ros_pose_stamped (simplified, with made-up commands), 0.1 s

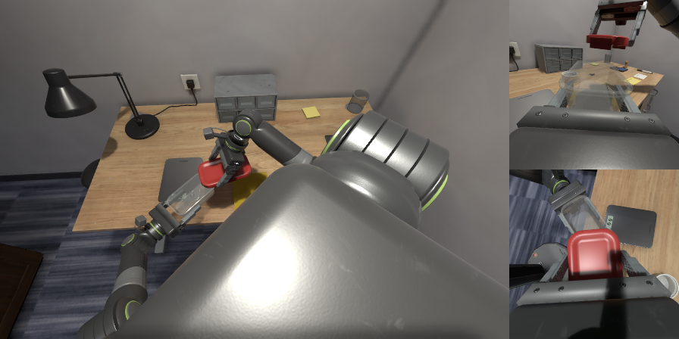R 436 -247 958, 25 49 -84, 88 -48 -1, 97. L 469 -130 866, 0 -100 0, -100 0 0, 77. Camera 101 -54 1547, 35 -40 -85, -75 -66 0
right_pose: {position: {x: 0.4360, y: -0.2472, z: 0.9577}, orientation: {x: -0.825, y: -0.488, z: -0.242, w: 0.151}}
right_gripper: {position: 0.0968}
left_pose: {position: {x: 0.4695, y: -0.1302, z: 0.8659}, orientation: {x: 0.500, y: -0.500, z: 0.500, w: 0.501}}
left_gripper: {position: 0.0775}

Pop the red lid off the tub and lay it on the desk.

right_pose: {position: {x: 0.4232, y: -0.2946, z: 0.9528}, orientation: {x: -0.867, y: -0.407, z: -0.254, w: 0.135}}
right_gripper: {position: 0.0871}
left_pose: {position: {x: 0.4696, y: -0.1300, z: 0.8660}, orientation: {x: 0.499, y: -0.499, z: 0.500, w: 0.501}}
left_gripper: {position: 0.0400}
